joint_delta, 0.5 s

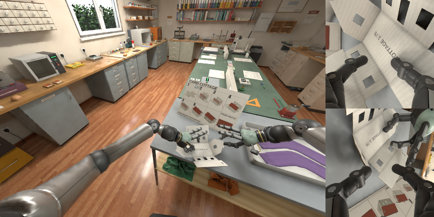R joints 46 72 -52 92 -61 34 31, 522 -309 961, 16 77 -61, 12 60 79, 33, tips 0 -23 143, 23 103 129, 0 28 146, -23 103 129. L joints 42 15 -54 90 -55 -21 74, 525 -157 895, 16 -76 -64, -56 46 -69, 38, tips 0 28 144, 23 -101 130, 0 -28 146, -23 -101 130. Torso joints 762. Base. Camera 137 7 1499, 76 8 -64, 10 -100 0

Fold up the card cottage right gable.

R520504505504475494505508t500492502i500500500m500500500r500500500 L495499495493507498490520t500520503i500498499m500499500r500498499 B500500500
